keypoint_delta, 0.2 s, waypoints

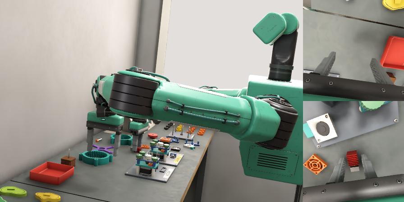R -17 474 1641, 0 100 0, -39 0 -92, 36. L -122 364 1192, -1 100 0, -97 0 26, 80. Base. Camera 493, 2 15 99, 99 -10 0

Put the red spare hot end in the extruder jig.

R499500501492500480508500519 L500500500500500500500500500 B500500500
